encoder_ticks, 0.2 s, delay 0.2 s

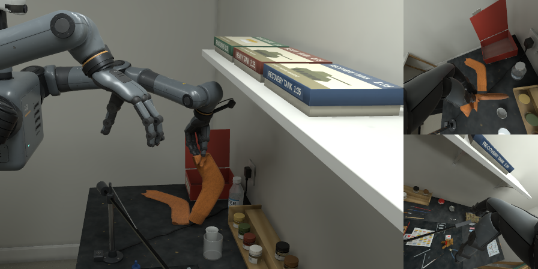R joints 62 128 -45 97 -74 74 -158, 448 -481 539, -1 -1 -100, 91 -42 0, 96, tips 17 -13 122, 29 106 123, 6 107 125, -18 107 121. L joints 96 23 -85 54 98 -106 166, 662 59 296, 12 -23 -97, 45 -86 26, 0, tips 13 -37 124, 24 -49 124, 6 -52 126, -13 -47 121. Torso joints 694. Base. Camera 486 -1364 822, 11 94 -31, 99 -11 3
2754,3510,1533,3153,1210,2895,246,96,17,-13,122,29,106,123,6,107,125,-18,107,121,3141,2308,1077,2665,3163,842,3938,0,13,-37,124,24,-49,124,6,-52,126,-13,-47,121,694,0,0,2048

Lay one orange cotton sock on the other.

2754,3509,1535,3154,1209,2896,248,96,17,-13,122,29,106,124,6,107,125,-18,107,121,3130,2341,1076,2713,3162,850,3953,0,22,-75,106,22,-28,114,6,-38,118,-13,-47,121,694,0,0,2048
